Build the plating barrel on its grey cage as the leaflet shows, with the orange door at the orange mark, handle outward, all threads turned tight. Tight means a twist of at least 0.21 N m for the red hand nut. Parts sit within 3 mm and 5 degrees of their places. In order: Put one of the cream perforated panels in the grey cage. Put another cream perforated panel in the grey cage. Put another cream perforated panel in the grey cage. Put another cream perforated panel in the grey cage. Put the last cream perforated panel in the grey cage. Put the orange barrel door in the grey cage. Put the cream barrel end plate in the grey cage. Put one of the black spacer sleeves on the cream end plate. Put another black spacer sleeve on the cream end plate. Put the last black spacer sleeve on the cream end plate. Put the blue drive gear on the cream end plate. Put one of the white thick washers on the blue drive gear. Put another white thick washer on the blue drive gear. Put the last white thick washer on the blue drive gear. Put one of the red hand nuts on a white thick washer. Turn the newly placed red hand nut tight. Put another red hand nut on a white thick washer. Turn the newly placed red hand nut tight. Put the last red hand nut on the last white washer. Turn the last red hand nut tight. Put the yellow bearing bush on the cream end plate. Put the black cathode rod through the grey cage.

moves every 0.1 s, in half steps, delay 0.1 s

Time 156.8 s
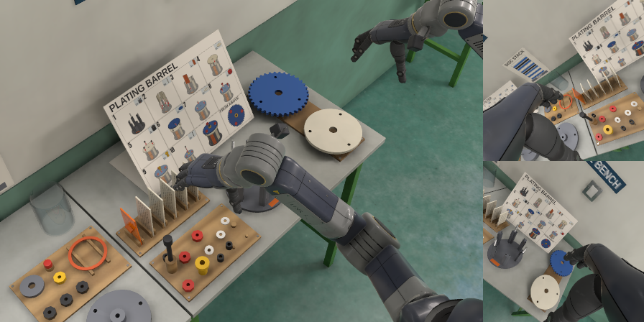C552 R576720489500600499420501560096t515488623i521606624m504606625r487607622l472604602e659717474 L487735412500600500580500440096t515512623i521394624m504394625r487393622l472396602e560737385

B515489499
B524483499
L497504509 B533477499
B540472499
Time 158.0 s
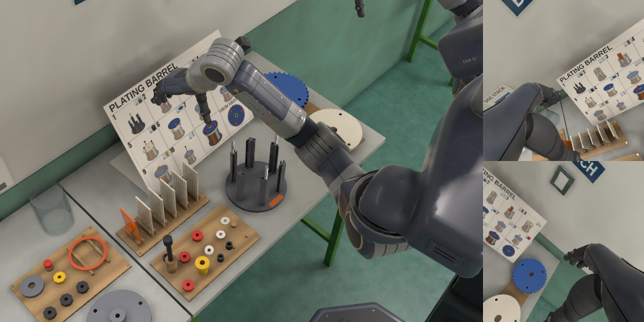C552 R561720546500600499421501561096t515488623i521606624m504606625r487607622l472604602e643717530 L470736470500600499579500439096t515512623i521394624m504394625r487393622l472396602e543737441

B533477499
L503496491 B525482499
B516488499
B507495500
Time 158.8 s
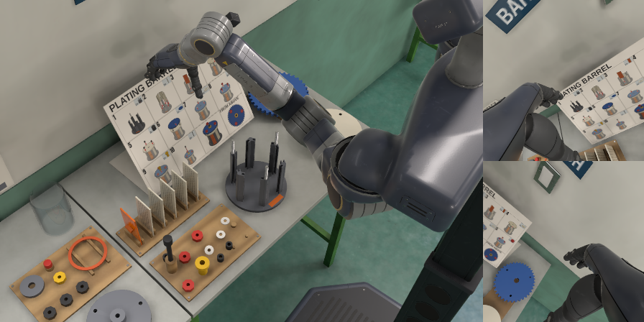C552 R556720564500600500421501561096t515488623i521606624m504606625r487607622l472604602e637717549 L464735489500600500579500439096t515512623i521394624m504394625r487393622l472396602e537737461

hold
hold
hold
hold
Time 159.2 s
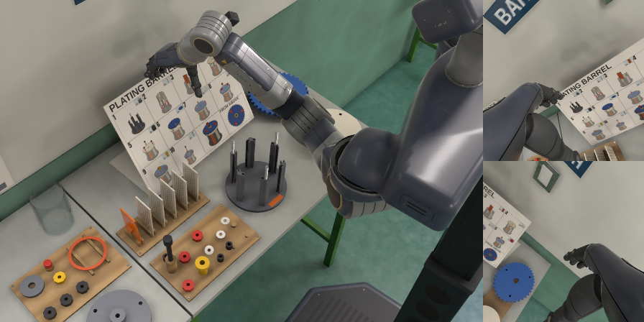C552 R555720565501600499421501561096t515488623i521606624m504606625r487607622l472604602e637717549 L464736490500600499579500439096t515512623i521394624m504394625r487393622l472396602e537737461

hold
hold
hold
Li501500500r500516501l500505502
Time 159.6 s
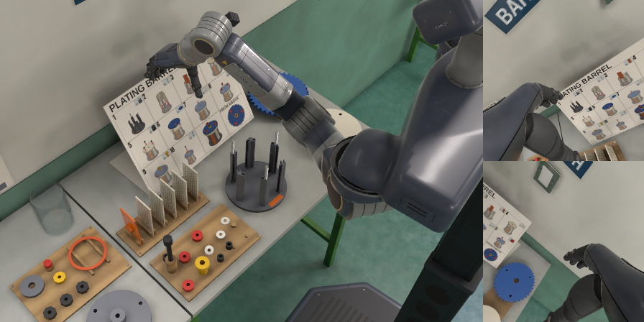C552 R555720565500600499421501561096t515488623i521606624m504606625r487607622l472604602e637717549 L464735490500600500579500439096t515512623i521394624m504394625r487393622l472396602e537737461

Li502500500m501500500r500543492l502529507
Li502500500m502500500r502562465l506558491
Lr503548448l507559463
R501498496 Ll505533455
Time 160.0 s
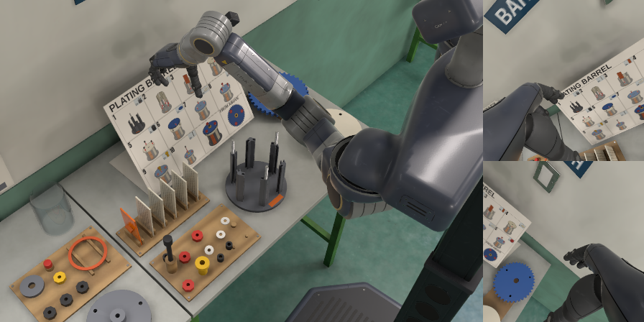C552 R555720565500600499421501561096t515488623i521606624m504606625r487607622l472604602e637717549 L464735490500600500579500439096t515512623i523395624m505394625r488449601l475442604e537737461

Ll501507466
Ll500500489
Lr500500495l500500495
hold
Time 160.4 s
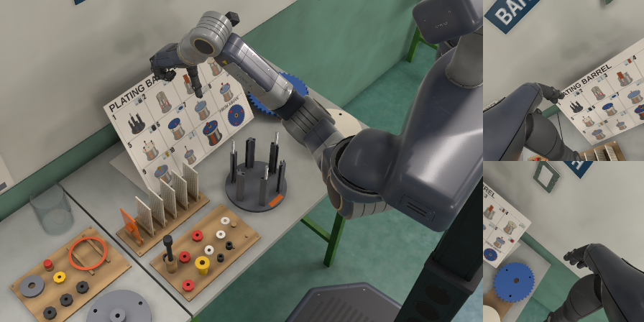C552 R555720565500600499421501561096t515488623i521606624m504606625r487607622l472604602e637717549 L464735490500600500579500439096t515512623i523394624m506394625r490460570l479462562e537737461

Ri501500500m501500500r500484501l500495502 Lr500500498
Ri502500500r500456492l502471507 Lr500500499
Rm502500500r502438465l506442491
Ri502500500r503452448l507441463
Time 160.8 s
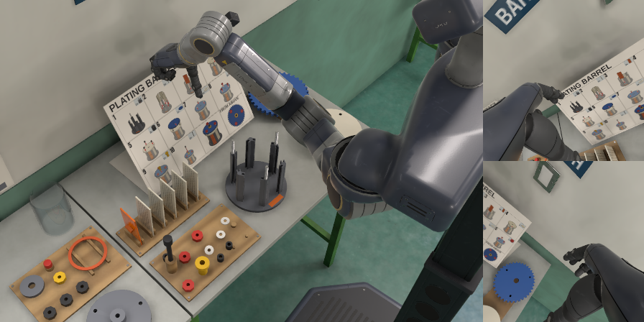C552 R555720565500600499421501561096t515488623i522605624m505606625r487587622l472595606e637717549 L464735490500600500579500439096t515512623i523394624m506394625r490460567l478461560e537737461

Rr502478457l505467455
Rl501493468
Rr500500495l500501489
Rr500500498
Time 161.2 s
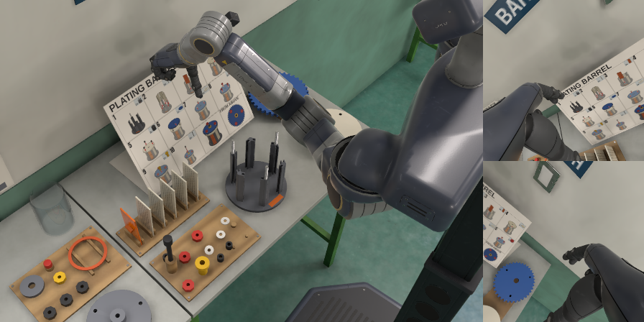C552 R555720565500600499421501561096t515488623i524605624m506606625r490540570l478539564e637717549 L464735490500600500579500439096t515512623i523394624m506394625r490460566l478461560e537737461

Rr500500498l500500498 L499498498500502500500
Rr500500498l500500498 L497494505501506504500
Rr500500498 L494490515500514506500e484502495
Rl501500498 L493486523499522511500e472506490
Rr500501499 L491486530500528513500e466508486
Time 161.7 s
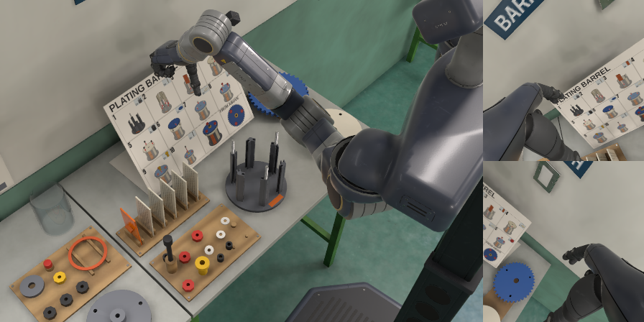C552 R555720565500600499421501561096t515488623i524605624m506606625r490540567l478539561e637717549 L463734492498600500576502435096t515512623i523394624m506394625r490460566l478461560e536737461

L491486537498536513500e461506484
L492490540497542516500e453506480
L496498544495548516500e449510473
L497508543494552515500e445510468
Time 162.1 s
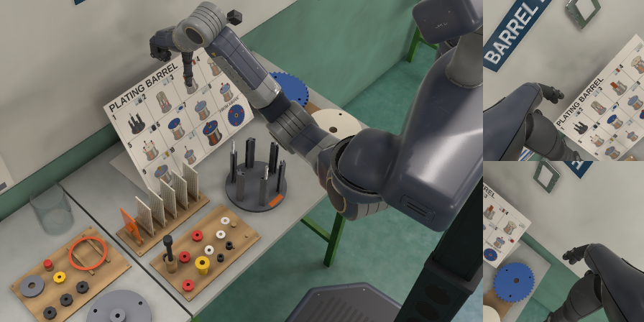C552 R555720565500600499421501561096t515488623i524605624m506606625r490540566l479539560e637717549 L461732501487599499556507417096t515512623i523394624m506394625r490460566l478461560e527738457

L500522538491552511500e441510463
L502536531490554508500e442510458
L503550520491554503500e442510454
L503562509491550499500e445510449
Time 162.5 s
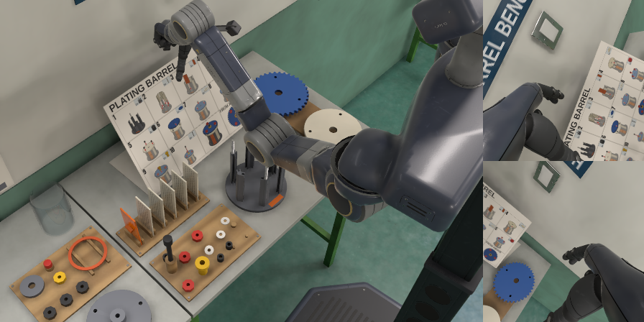C552 R555720565500600499421501561096t515488623i524605624m506606625r490540566l479539560e637717549 L460735509478598499524504403096t515512623i523394624m506394625r490460566l478461560e515740449

L504572499492546494500e448510446
L502576487492542490500e453508446
L501578477494538487500e457506447
L499574471495532485500e462502449
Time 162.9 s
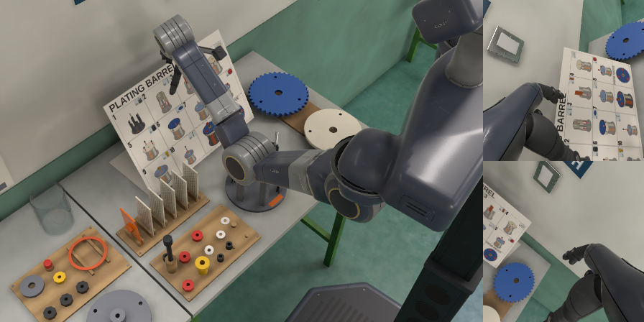C552 R555720565500600499421501561096t515488623i524605624m506606625r490540566l479539560e637718549 L461751511480598499483495402096t515512623i523394624m506394625r490460566l478461560e504742438

L499570465499524484500e469506451
L498562463501518483500e473504456
L497552465501514485500e479502463
L498540469500510487500e482498472
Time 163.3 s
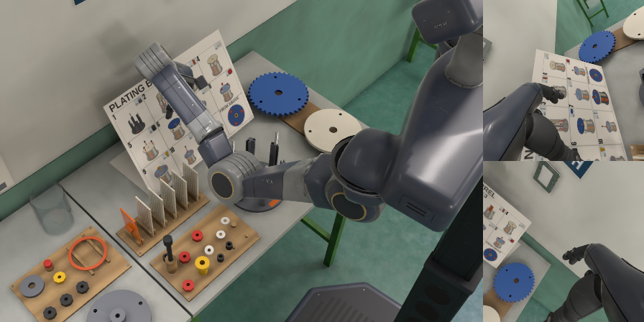C552 R555720565500600499421501561096t515488623i524605624m506606625r490540566l479539560e637717549 L461767504492600499464496407096t515512623i523394624m506394625r490460566l478461560e497744427

L500530475501506489500e487498479
L498518482502504493500e492496488
L499508490e494496496
hold
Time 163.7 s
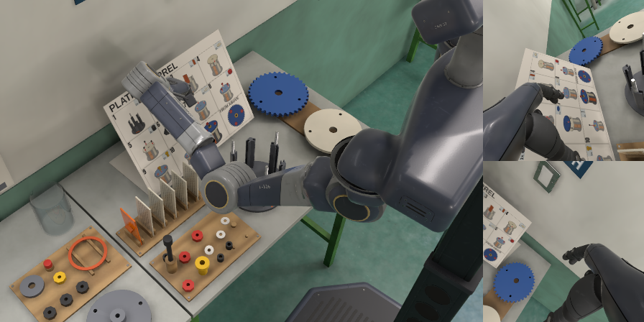C552 R555720565500600499421501561096t515488623i524605624m506606625r490540566l479539560e637717549 L461774499499600500458500409096t515512623i523394624m506394625r490460566l478461560e495744421

hold
hold
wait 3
L503498495
hold
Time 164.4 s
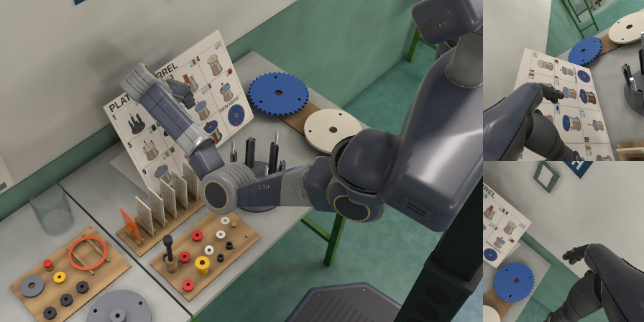C552 R555720565500600499421501561096t515488623i524605624m506606625r490540566l479539560e637717549 L461774499500600500458500409096t515512623i523394624m506394625r490460566l478461560e494744421

L503498495
hold
hold
R504510488500492500500t500503501i500494501m500497500 L504502492499502498500t500497501i501506501m500503500
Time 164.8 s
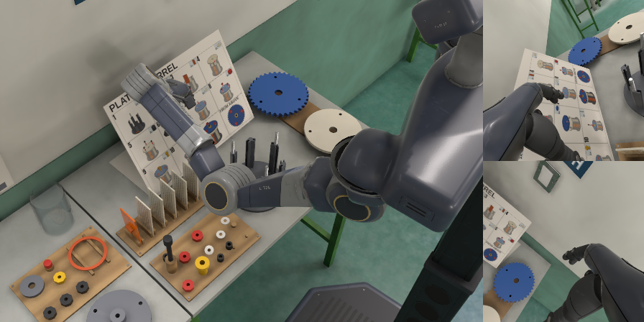C552 R555720565500600499421501561096t515488623i524605624m506606625r490540566l479539560e637717549 L461774499500600500458500409096t515512623i523394624m506394625r490460566l478461560e495744421

R510526480500484500500t500505501i500492501m500495500 L504506488499504498500t500489501i501515501m500512500
R516540472500476500500i500493501m500495500 L504506486500504500500t500488501i500514501m500512500
R518550465500468500500t500505501m500495500 L506504485501504502500t500488500i500511500m500512500
R520556460500464500500t500505500i500499500m500495500 L506506485500504500500t500489500i500511500m500512500
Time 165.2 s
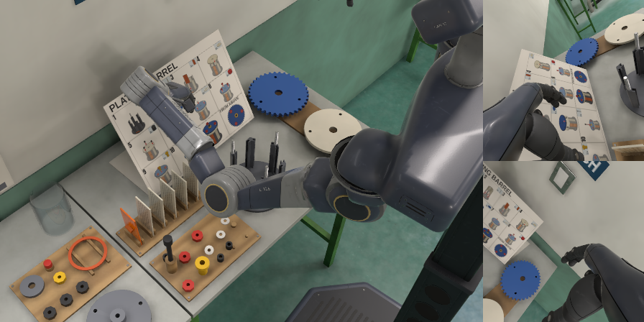C552 R558727561501600499413501549092t515493624i524597626m506601625r490540566l479539560e640723547 L462775497500600500456500410079t515501624i524409626m506405625r490460566l478461560e495745420

R520558460501464502500t500504501m500499500 L504506486500504500500t500487500i500511500m500512500
R520558458500464500500t500511501i500495500m500496500r500500498l500500499e527552466 L504506486500506500500t500486500i500511500m500512500
R520558460500464500500t500503500i500499500m500498500r500500499l500500499 L506508485500506500500t500488500i500512500m500512500
R520558460500464500500t500508501i500497501m500494500r500500498l500500498 L509510482500506500500t500490500i500512500m500512500
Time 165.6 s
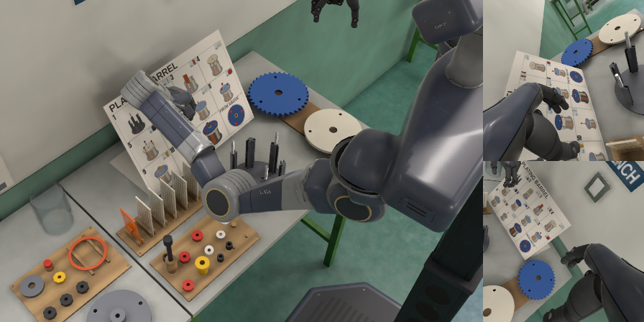C552 R562740552501600500403501523080t515501625i524594626m506597625r490540565l479539559e646736540 L462777495500600500452500412051t515486624i524422626m506420625r490460566l478461560e495747418

R520558460500464500500t500495499i500502500m501500500r500500501l500500501 L510512478500508500500t500491500i500512500m500512500
R520558460500462500500m500501500 L509512476502510499500t500491500i500506500m500507500
R520558460500462500500i500502499m500502500 L510514478502510499500t500492500i500504500m500505500
R520558460500464500500 L508514479500508500500t500497500m500504500
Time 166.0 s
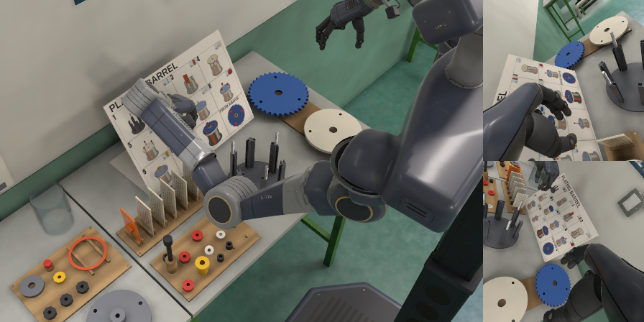C552 R566753544500600500400500495082t515499625i524595626m506596625r490540566l479539560e650748530 L464780490500600500447500415027t515475625i524434626m506432625r490460566l478461560e496749416

R520558460499464498500 L508514479500508500500t500500499m500501500
R520560464499464498500e508528461 L508514479500508500500t500496499i500503499m500503499r500500499l501500499
R517558469500468500500e507524464 L508514479500508500500t500498500i500500499m500501500r500499500l501500500
R510550480500476500500e502520474 L508514480500508500500t500497499i500502499m500502499
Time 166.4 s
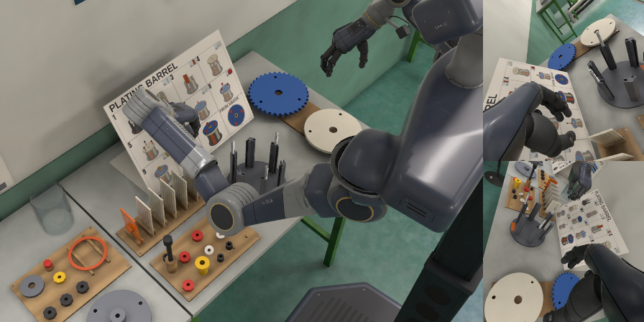C552 R570767536501600499405500469084t515497624i524596625m506596625r490540566l479539560e652756520 L466783486500600500442500419020t515471624i524437625m506435625r490460566l479461559e497752413

R505538490500484500500e499514485 L509516482500508500500t500493499i499503500m500504499r500499498l500499498
R503522497500492500500 L507516483500508500500t501491498i499504499m500505498r500500497l500500497
L507516483500508500500t501493498
L506516481500508500500t499505501i501496500m500497501r500500502l500500502
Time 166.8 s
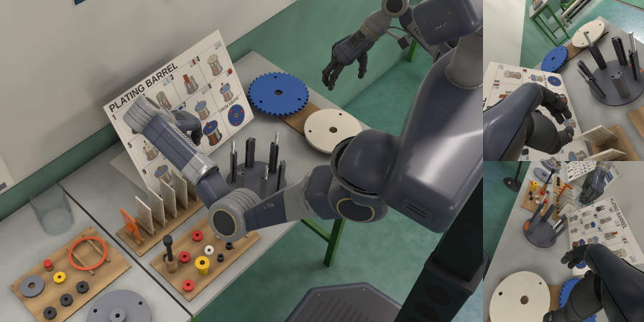C552 R571774535500600499409500459084t515497624i524596625m506596625r490540566l479539560e652759516 L467787483500600501437500422009t516464623i523440624m506440624r490459564l479461557e498754411

L507516483500508500500t499508502i501495501r500500502l500500502
L506512487500506500500
L503510491500504500500r500500501l500500501
L502510493500504500500
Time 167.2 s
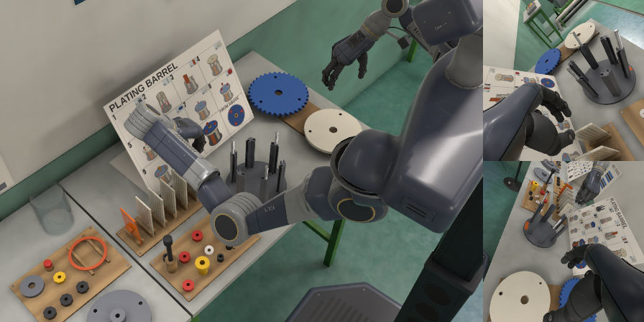C552 R571774535500600499409500459084t515497624i524596625m506596625r490540566l479539560e652759516 L468790480500600500433500426019t515470624i524436625m506436625r490459565l479461559e500756410

L501510496
L501510497500502500500
L503510497500502500500
L503508497500504500500
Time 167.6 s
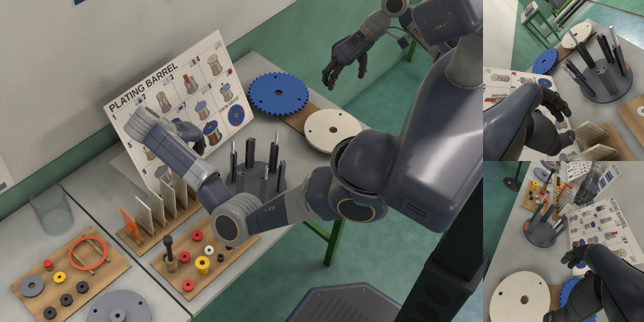C552 R571774535500600499409500459084t515497624i524596625m506596625r490540566l479539560e652759516 L468793480500600500432500427020t515471624i524436625m506436625r490459566l479461560e500756410

L501508497
hold
hold
hold
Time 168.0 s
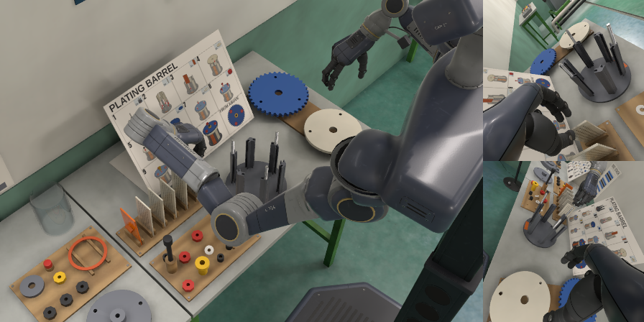C552 R571774535500600499409500459084t515497624i524596625m506596625r490540566l479539560e652759516 L468794479500600500430500428020t515471624i524436625m506436625r490459566l479461560e500756410

hold
hold
R501498497
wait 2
L499512498
R503498497 L499526498
L499532498
L497532499498500501500t500496500i500503500m500503500
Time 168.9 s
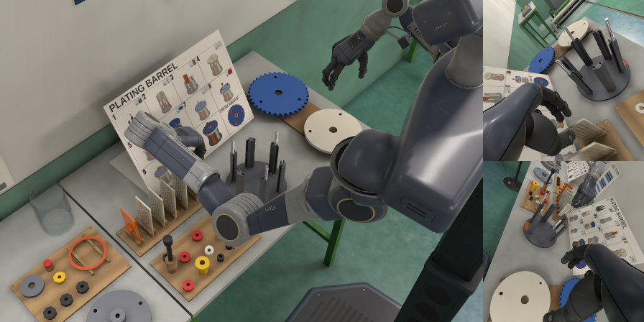C552 R572774535500600499409500459084t515497624i524596625m506596625r490540566l479539560e652759516 L468798479500600500430500428020t515471624i524436625m506436625r490459566l479461560e500756410

L499528498t500495500m500504500
L499522498i500504500m500504500
L501512497t500496500i500504500m500504500
Lt500496500i500504500m500504500
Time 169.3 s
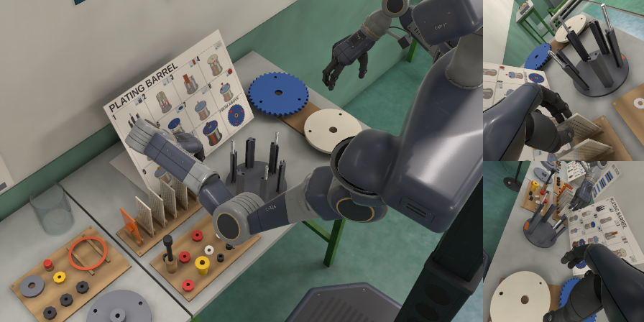C552 R572774535500600499409500459084t515497624i524596625m506596625r490540566l479539560e652759516 L468804479500600499430499428012t515466624i524439625m506440625r490459566l479461560e501757411

Li500504500m500504500
Lt500496500i500504500m500504500
Lt500496500i500504500m500504500
Lt500496500i500504500m500504500
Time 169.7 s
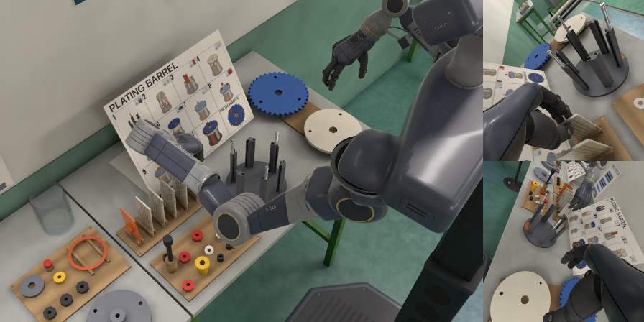C552 R572774534500600499409500459084t515497624i524596625m506596625r490540566l479539560e652759516 L468804479500600499430499428004t515463624i524444625m506444625r490459566l479461560e501757411

Lt500501500i500505500m500499500
Lt500496499i499501500m500501499
Lt501491497i499502499m500503498r500500497l500500498
Ll501500497
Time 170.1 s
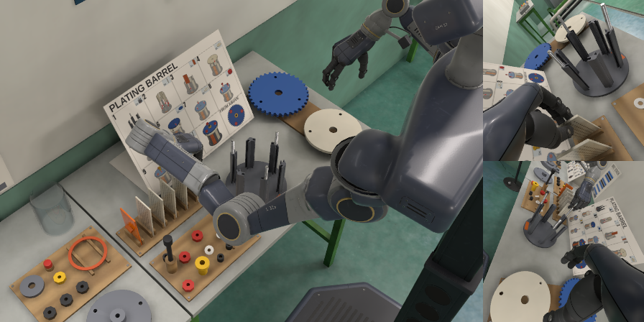C552 R572774535500600499409500459084t515497624i524596625m506596625r490540566l479539560e652759516 L468804479500600499430499428002t515463625i524446626m506445625r490459566l479461560e501757411

Li499503498m500504498
L501498497r499500497l501499497
L501480497
L501460497m500504499r500500497l500500498
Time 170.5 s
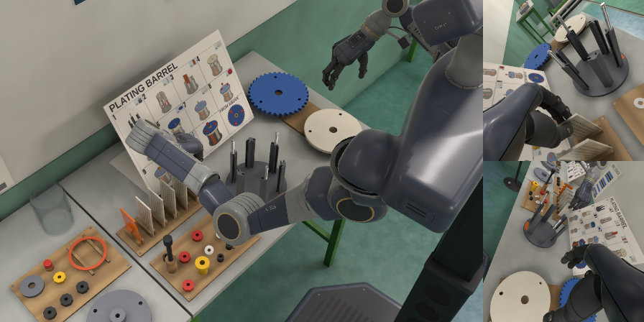C552 R572774535500600499409500459084t515497624i524596625m506596625r490540566l479539560e652759516 L468804479500600499430499428000t515461624i524445625m506446625r490459562l479460556e501757411

L501440497502496499500r500500497l500500498
L502426499502492499500
L502410499501488497500
L501398497501486497500r500499499l500499499
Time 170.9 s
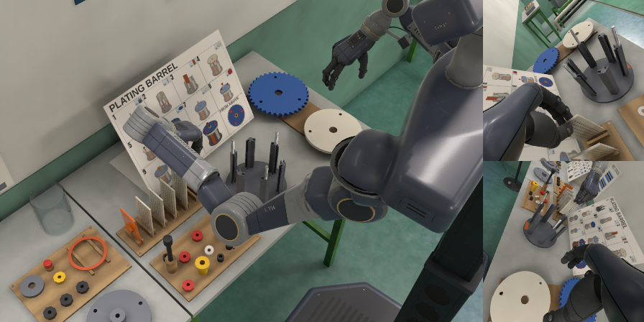C552 R572774535500600499409500459084t515497624i524596625m506596625r490540566l479539560e652759516 L468792480500600500433500426000t515461624i524446625m507446626r490460559l479460554e500756410

L509392501502484499500e481478500
L521394506502482499500
L544408517501480497500t500493498m499505498r500499499
L567426530501478497500
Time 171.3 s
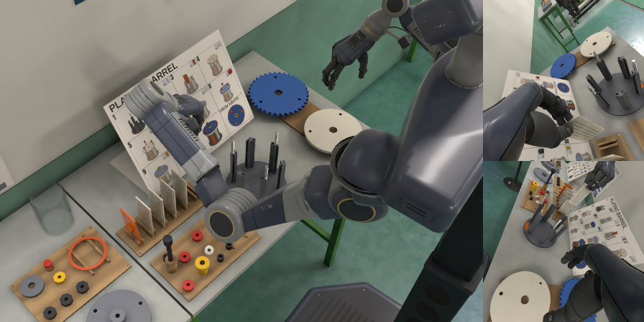C552 R572774534500600499409500459084t515497624i524596625m506596625r490540566l479539560e652759516 L471767481501600502444502417000t515461624i524446625m507446626r490459558l478459553e497752410

L587450539501478497500
L596468542503480497500
L599478543504482499500
L599482543502482499500
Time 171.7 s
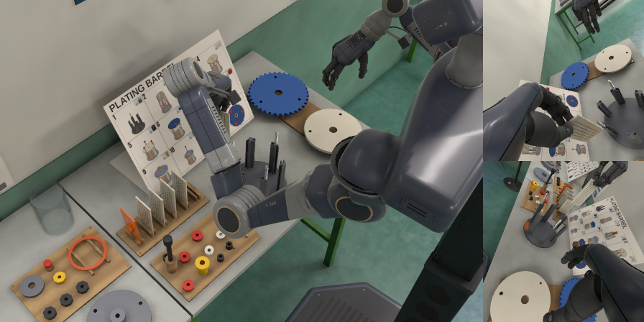C552 R572774535500600499409500459084t515497624i524596625m506596625r490540566l479539560e652759516 L490757490502600504458504410000t515461624i523446625m506446626r490458558l478459553e501755414

L599494543502482499500
L596510542504480499500
L576540532504478499500
L551566519504480499500
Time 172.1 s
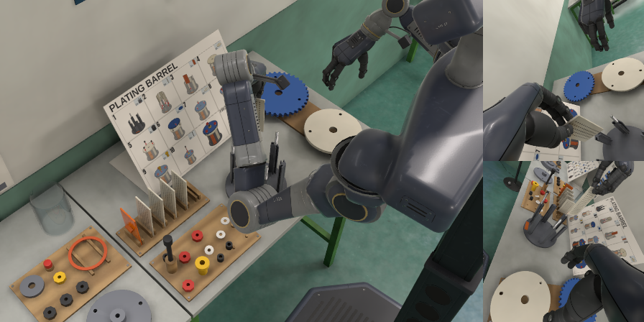C552 R572774535500600499409500459084t515497624i524596625m506596625r490540566l479539560e652759516 L510757500501600506471506404000t515461624i523446625m506446626r490458558l478459553e508760419

R499498496 L526566508504486499500
L508550499502492499500
L501526497502496499500
L499508498
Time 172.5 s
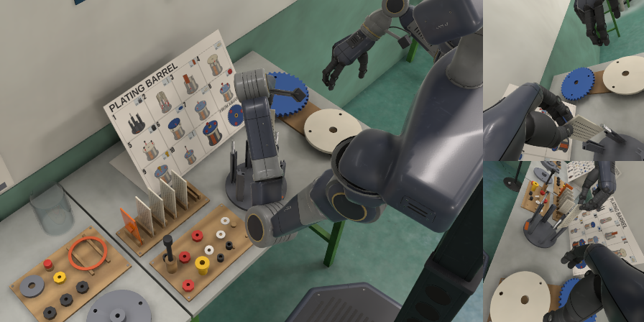C552 R572774535500600499409500459084t515497624i524596625m506596625r490540566l479539560e652759516 L515770502501600507481507402000t515461624i523446625m506447626r490458558l478459553e517768415

hold
hold
L503498495499506503500
L504498494497510505500
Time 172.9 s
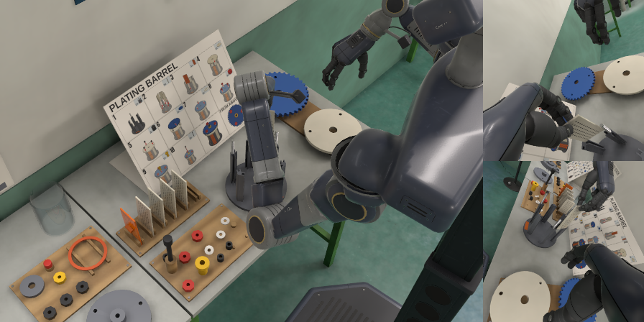C552 R572774535500600499409500459084t515497624i524596625m506596625r490540566l479539560e652759516 L515770503501600507480507402000t515461624i523446625m506447626r490458558l478459553e518769414

L507498496496512506500
L508498497496512506500
L505504496497508503500i500502500
L503508497
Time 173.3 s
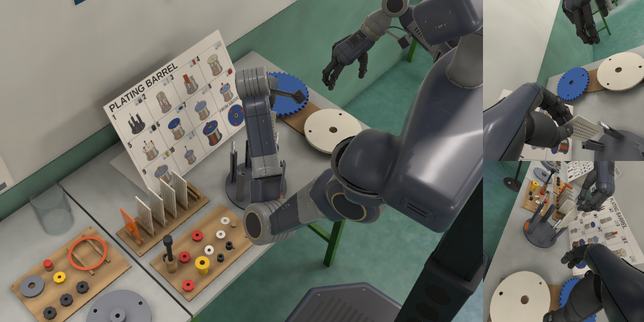C552 R572774535500600499409500459084t515497624i524596625m506596625r490540566l479539560e652759516 L516770502498600505473504404000t515461624i523446625m506447626r490458558l478459553e517767416

L501508497
L499508496
hold
L499506496
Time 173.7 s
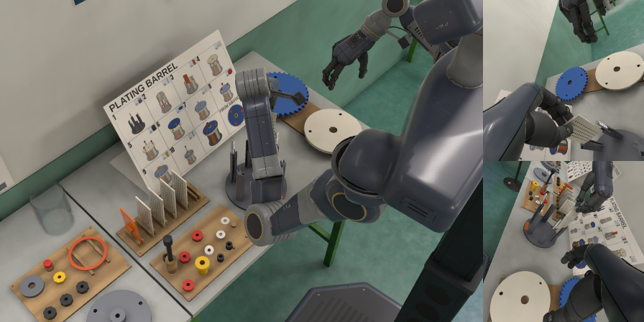C552 R572773535500600499409500459084t515497624i524596625m506596625r490540566l479539560e652759516 L517772502498600504471504404000t515461624i524445626m506447625r490458558l478459553e517768415

hold
hold
L499494496
L499484496
L501484497
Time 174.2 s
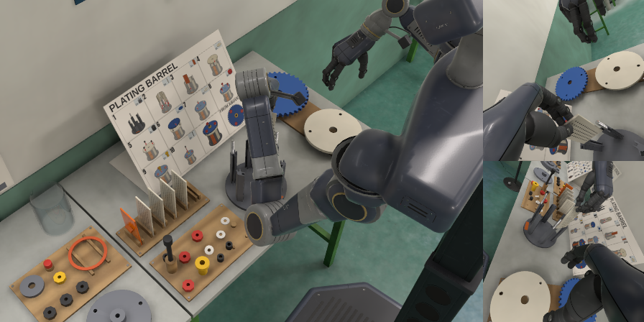C552 R572774535500600499409500459084t515497624i524596625m506596625r490540566l479539560e652759516 L516772502498600504471503404000t515461624i524445626m506447626r490458558l478459553e517767416

hold
hold
hold
L499502496501504497500
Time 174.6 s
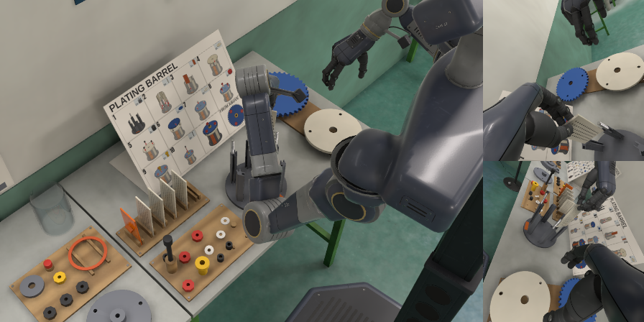C552 R572774535500600499409500459084t515497624i524596625m506596625r490540566l479539560e652759516 L517770502498600504471503404000t515461624i524445626m506447626r490458558l478459553e516767416

L497506497502508493500
L497508497
L499508498501502497500i499504499
L501508497
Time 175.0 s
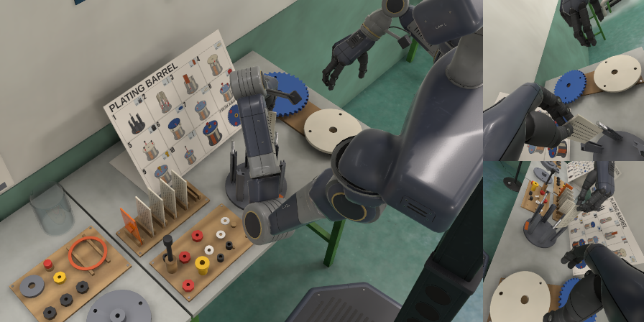C552 R572774535500600499409500459084t515497624i524596625m506596625r490540566l479539560e652759516 L516771502501600505468505405000t515461624i524445626m506447626r490458558l478459553e516767416

L501508496
L501506496
hold
hold
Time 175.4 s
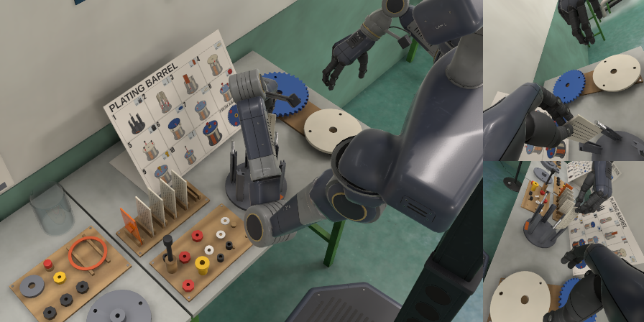C552 R572774535500600499409500459084t515497624i524596625m506596625r490540566l479539560e652759516 L516773502501600505468505405000t515461625i524445626m506447626r490458558l478459553e517768415

hold
L501518497
L501540497
L501558497
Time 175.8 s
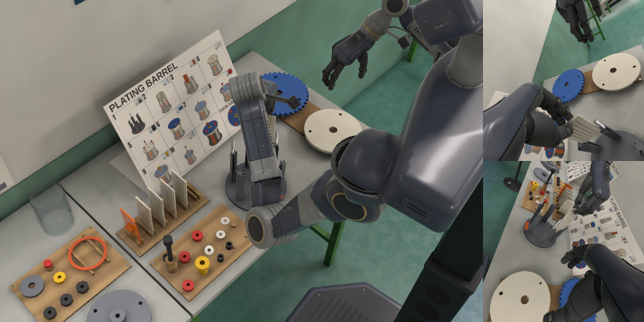C552 R572774535500600499409500459084t515497624i524596625m506596625r490540566l479539560e652759516 L516774502501600505468505405000t515461625i524445626m506447626r490458558l478459553e518768414

L501566497500498500500
L501570496
L499568496
L499562498
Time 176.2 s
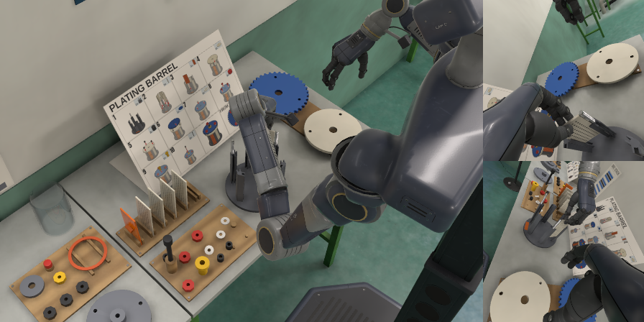C552 R572774535500600499409500459084t515497624i524596625m506596625r490540566l479539560e652759516 L517789502502600504469505405000t515461625i524445626m506447626r490458558l478459553e524772410

L501552497500498500500
L501536497
L501520497
L501508497
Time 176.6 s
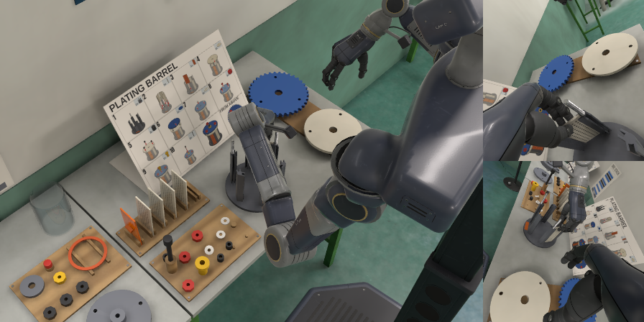C552 R572774535500600499409500459084t515497624i524596625m506596625r490540566l479539560e652759516 L516801502502600504470505405000t515461625i524446626m506447626r490458558l478459553e528775407

hold
hold
Lt500497499i500502499m500502499
Lt501500500i500499500m500501500
Lt500501500i500498500m500498500
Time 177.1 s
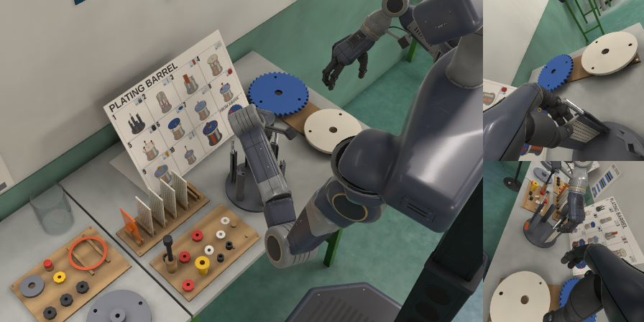C552 R572774535500600499409500459084t515497624i524596625m506596625r490540566l479539560e652759516 L516801502502600504470505405001t515462625i524446626m506447626r490458558l478459553e528775407

Lt500502500i500497500m500497500
Lt500504500i500496500m500496500
Lt500506500i500493500m500493500r500500502l500500502
Li500495500r500501504
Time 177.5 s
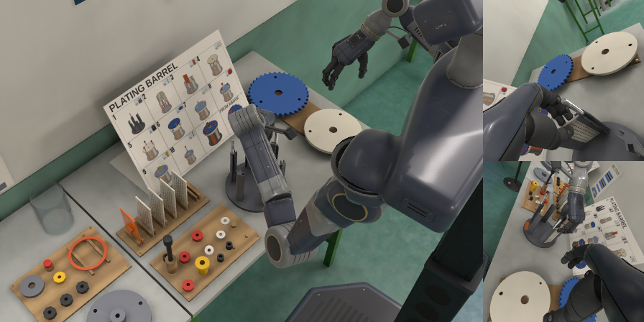C552 R572774535500600499409500459084t515497624i524596625m506596625r490540566l479539560e652759516 L517801502502600504470505405006t515464625i524443626m506444626r490458558l478459553e528775407

Lt500502500l501503503
Lr500500504l501502503
Ll500501504
L499488496i500501500r500500502
